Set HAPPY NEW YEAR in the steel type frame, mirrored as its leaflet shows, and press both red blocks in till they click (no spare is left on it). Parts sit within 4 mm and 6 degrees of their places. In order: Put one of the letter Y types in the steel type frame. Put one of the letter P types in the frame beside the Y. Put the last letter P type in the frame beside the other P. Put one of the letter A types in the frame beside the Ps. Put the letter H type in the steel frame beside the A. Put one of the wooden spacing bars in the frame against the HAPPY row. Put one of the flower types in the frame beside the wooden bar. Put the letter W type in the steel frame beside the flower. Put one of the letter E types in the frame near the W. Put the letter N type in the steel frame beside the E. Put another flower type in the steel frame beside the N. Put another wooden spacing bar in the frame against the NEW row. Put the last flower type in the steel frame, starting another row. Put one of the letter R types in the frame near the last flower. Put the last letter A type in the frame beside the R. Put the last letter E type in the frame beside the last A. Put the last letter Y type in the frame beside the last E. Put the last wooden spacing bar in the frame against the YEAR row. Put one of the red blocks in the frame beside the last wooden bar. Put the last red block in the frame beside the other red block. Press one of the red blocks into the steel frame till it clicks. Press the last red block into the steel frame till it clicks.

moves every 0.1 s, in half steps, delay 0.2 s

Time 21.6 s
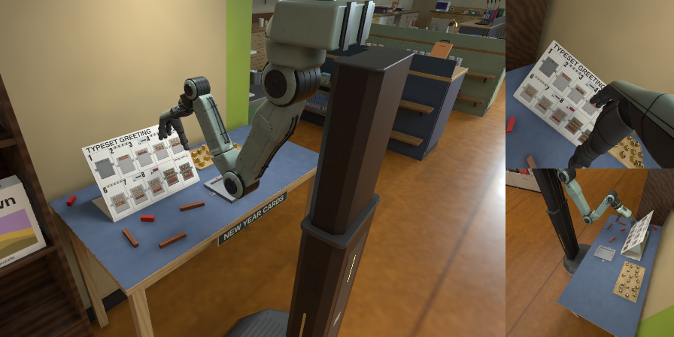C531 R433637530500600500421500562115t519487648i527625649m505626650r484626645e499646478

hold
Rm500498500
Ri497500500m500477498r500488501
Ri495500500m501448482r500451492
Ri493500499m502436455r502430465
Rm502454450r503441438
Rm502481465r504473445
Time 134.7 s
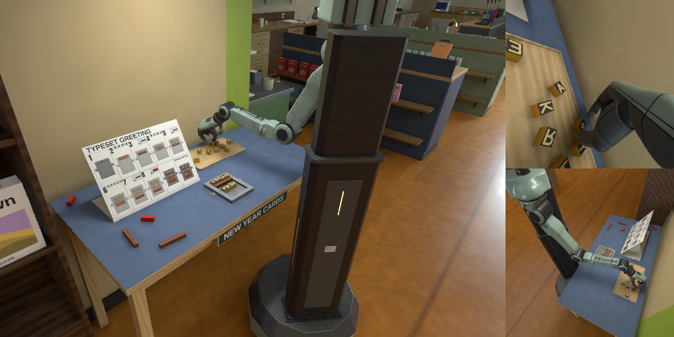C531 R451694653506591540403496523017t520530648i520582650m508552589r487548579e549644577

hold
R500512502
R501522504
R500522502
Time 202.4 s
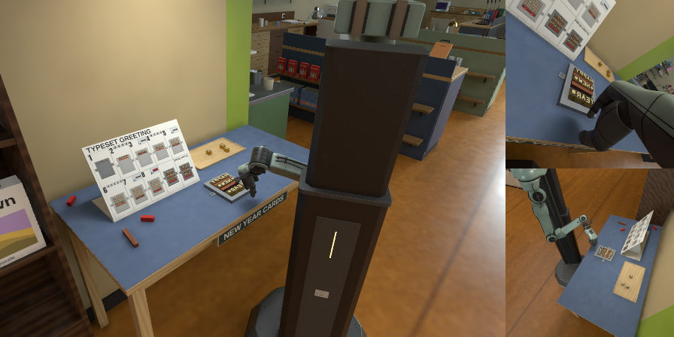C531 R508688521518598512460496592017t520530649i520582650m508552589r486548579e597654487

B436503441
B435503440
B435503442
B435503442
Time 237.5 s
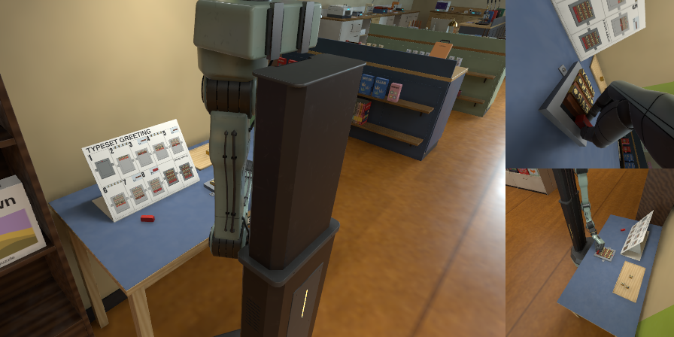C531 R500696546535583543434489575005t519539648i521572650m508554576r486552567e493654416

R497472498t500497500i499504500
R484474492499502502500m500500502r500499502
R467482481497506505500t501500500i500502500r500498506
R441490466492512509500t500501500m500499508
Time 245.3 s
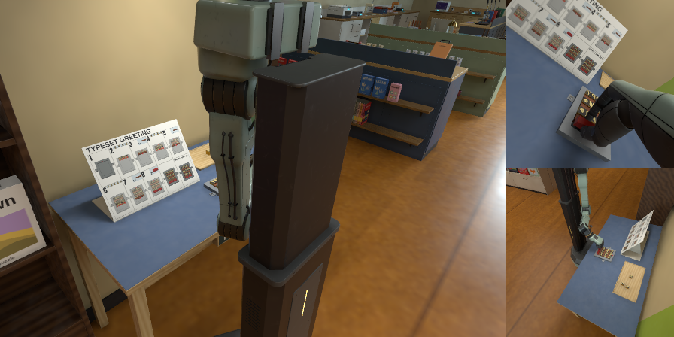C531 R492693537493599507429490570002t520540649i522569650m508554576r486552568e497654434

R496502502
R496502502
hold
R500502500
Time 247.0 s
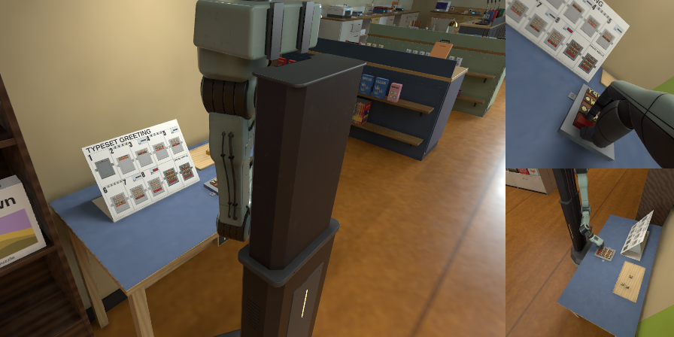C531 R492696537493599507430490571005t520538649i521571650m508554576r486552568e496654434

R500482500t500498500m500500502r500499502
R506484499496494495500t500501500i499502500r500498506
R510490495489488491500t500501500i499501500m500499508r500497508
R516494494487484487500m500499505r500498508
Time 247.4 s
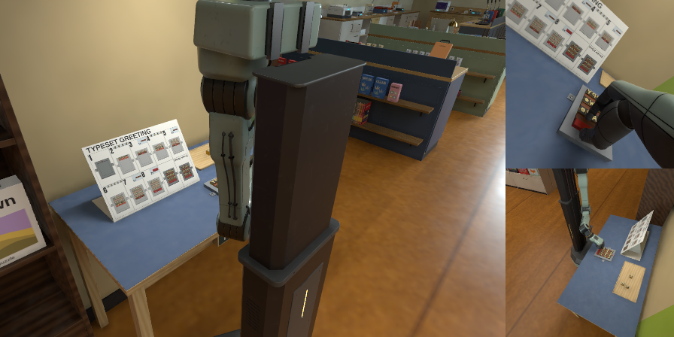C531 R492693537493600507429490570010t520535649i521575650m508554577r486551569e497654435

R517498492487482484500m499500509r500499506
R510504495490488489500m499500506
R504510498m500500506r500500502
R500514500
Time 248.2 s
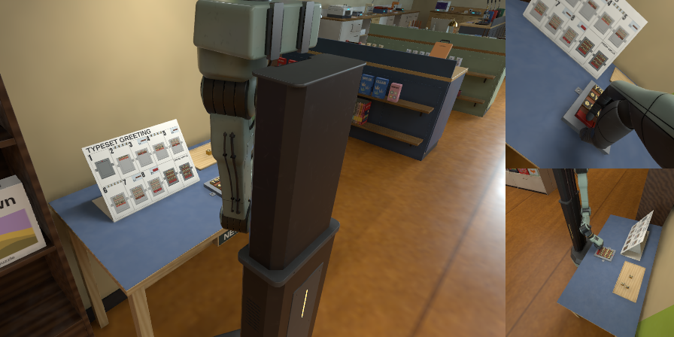C531 R496694535503600498421504561008t520536649i521574650m508552589r486548580e498653441

R502526497i499504501
R503526495
Ri499505502
Ri499506502
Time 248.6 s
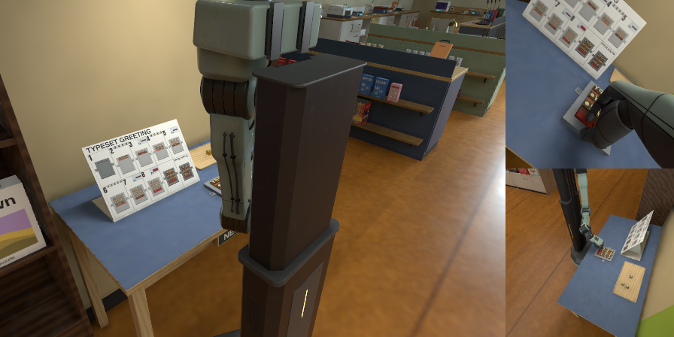C531 R496695535502600499421503561008t520536649i521573649m508552589r486548580e498653441

hold
Ri499507502
R502518497i499507503
R502508497i499508503
R501498498
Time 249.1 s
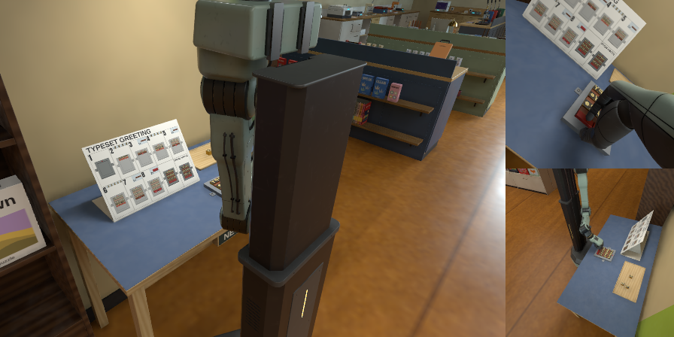C531 R496694535502600499421503561008t520536649i521574650m508552589r486548580e498653441

R502488501
R511486512i499505501
R522492524i500498499
R533498533i501495498
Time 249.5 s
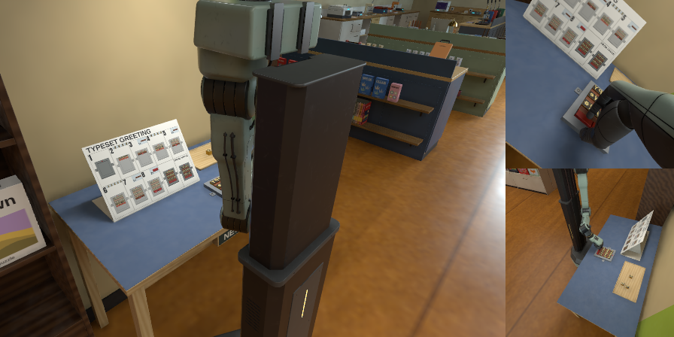C531 R497692536504600497421505561012t520536649i520581652m508552589r486548580e499653443

R537500538
R526502529i500498499
R513502516
R506504506
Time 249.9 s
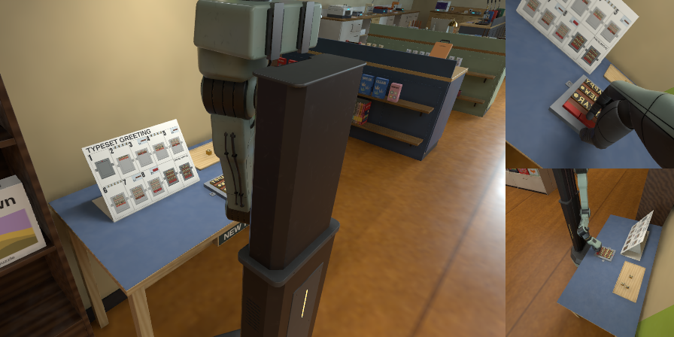C531 R504692543504600497421505561009t520536649i521576650m508552589r486548580e502650451

R502510501
R500516500
R500518500
R501520498
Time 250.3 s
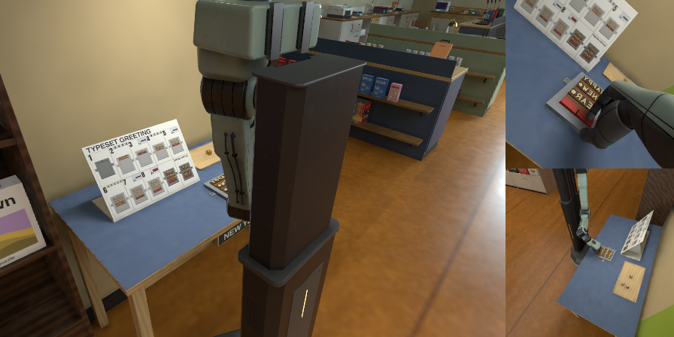C531 R505694544504600497421505561009t520536649i521575650m508552589r486548580e503650451

R501524498
R499526497i500503502
R501526496i499504502
R503526495i499505502
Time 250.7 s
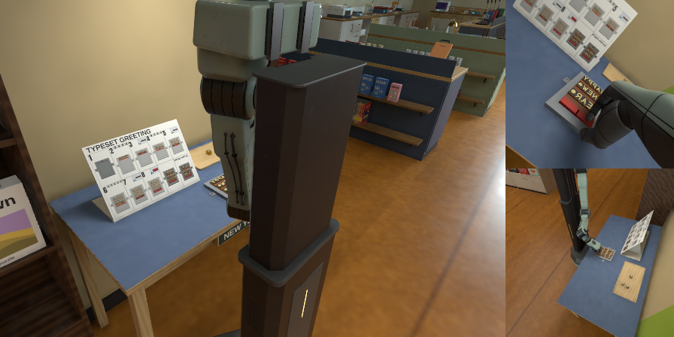C531 R504695545503600499421503561008t520536649i521573649m508552589r486548580e503650451

Ri499507502
Ri499507502
Ri499508502
Rt500499500i498510502
R501514496t500495500i498515502
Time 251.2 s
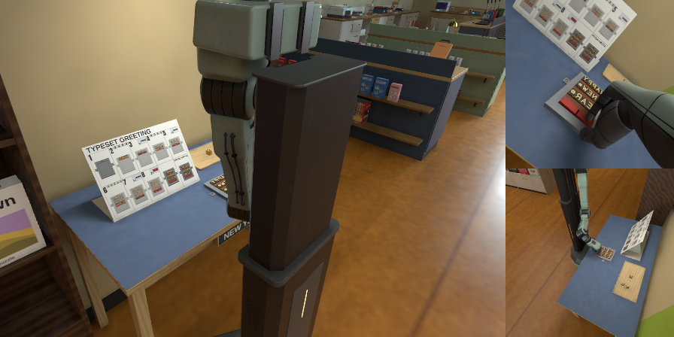C531 R504694545502600499421502561008t520536649i521573649m508552589r486548580e503650451

R502496497t500492500i497520502
R503472507t500490500i497525501
R507452519t500489500i498521499
R515452531500500500500t500489500i500506499
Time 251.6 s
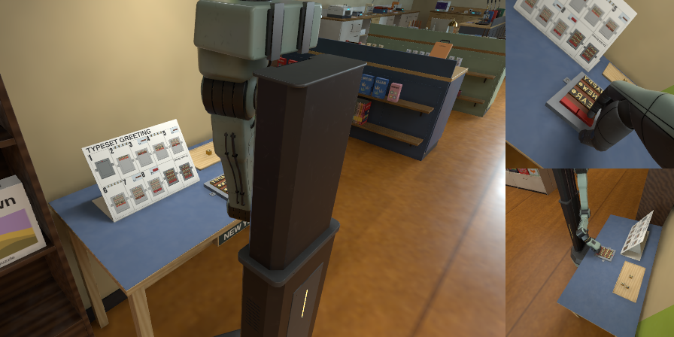C531 R505692545503600497421504561025t520528649i519592651m508552589r486548580e503650452

R523462546t500492500i501498500
R530468560501500503500t500495500i501495500
R535466571
R536464573503500502500
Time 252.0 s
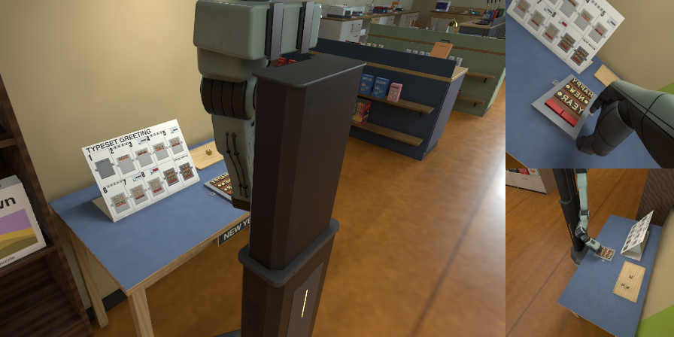C531 R510683555502600498421503561038t520517649i519597650m508552589r486548580e508646463

R532464571503500502500
R529468562503500502500
R525474550
R518482535502502501500
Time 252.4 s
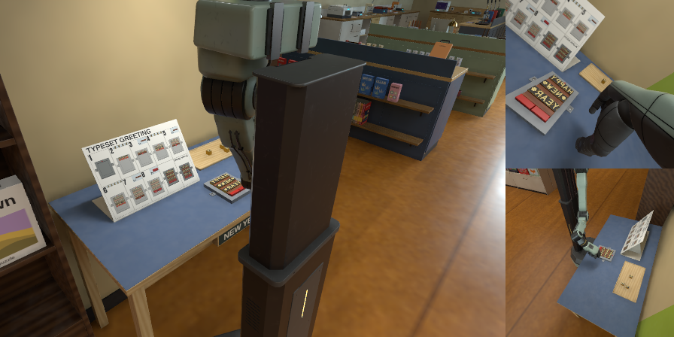C531 R517675570500600499421501561038t520517649i519596650m508552589r486548580e514636478

R510490521
R503496509503500499500
R501498503
hold
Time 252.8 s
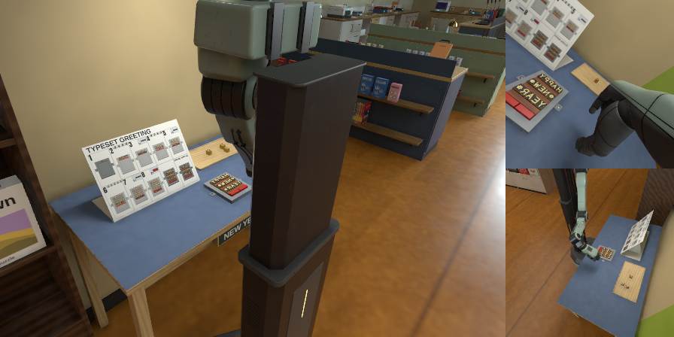C531 R520673576500600499421500561038t520517649i519596650m508552589r486548580e517633483

hold
hold
hold
hold
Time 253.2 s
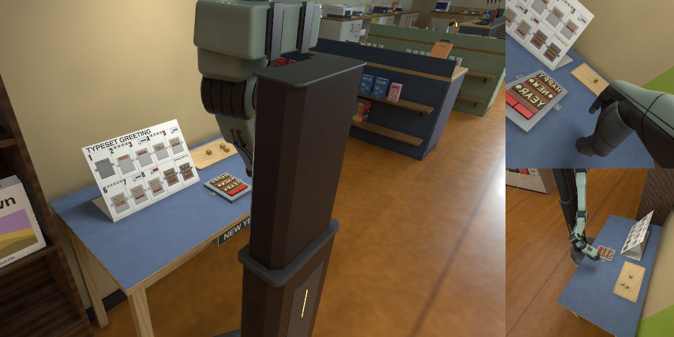C531 R520673576500600500421500561038t520517649i519596650m508552589r486548580e516633483

hold
hold
hold
hold
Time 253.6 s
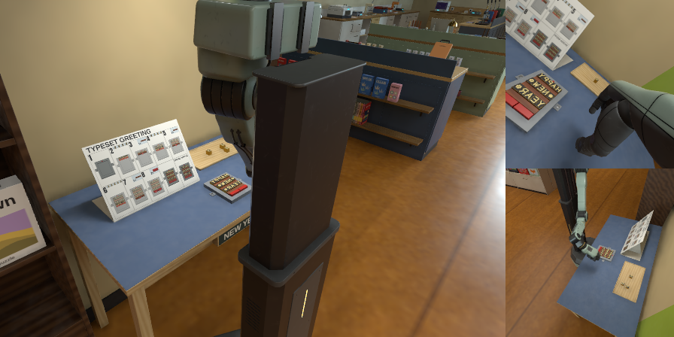C531 R520672576500600500421500561038t520517649i519596650m508552589r486548580e516633483

done
